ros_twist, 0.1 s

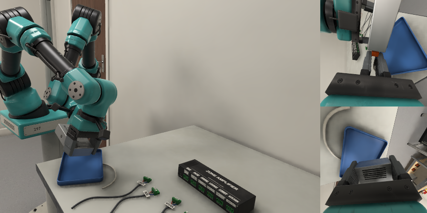R 693 -243 95, -14 -30 -94, 4 -95 30, 74. L 605 -172 107, 91 -26 -33, -40 -30 -87, 14. Camera 1327 -603 438, -64 72 -27, 74 67 5

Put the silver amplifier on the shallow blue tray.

right_twist: {linear: {x: 0.009, y: 0.015, z: -0.001}, angular: {x: -0.08, y: 0.03, z: -0.04}}
right_gripper: {position: 0.064}
left_twist: {linear: {x: -0.001, y: -0.023, z: 0.008}, angular: {x: 0.00, y: 0.00, z: 0.00}}
left_gripper: {position: 0.000}
